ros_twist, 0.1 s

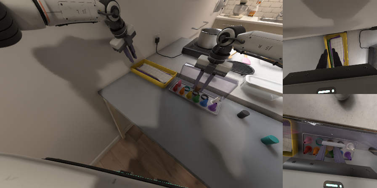R 580 -236 52, 0 0 -100, -50 -87 0, 28. L 679 158 141, 39 -19 -90, 77 -46 43, 20. Base. Head 10 48. Camera 148 14 424, 66 12 -74, 17 -98 0

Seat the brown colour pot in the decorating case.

right_twist: {linear: {x: 0.005, y: -0.006, z: -0.024}, angular: {x: 0.00, y: 0.00, z: 0.00}}
right_gripper: {position: 0.025}
left_twist: {linear: {x: 0.000, y: 0.000, z: 0.000}, angular: {x: 0.00, y: 0.00, z: 0.00}}
left_gripper: {position: 0.020}
cmd_vel: {linear: {x: 0.000, y: 0.000}, angular: {z: 0.00}}
head: {pan: 0.00, tilt: 0.00}
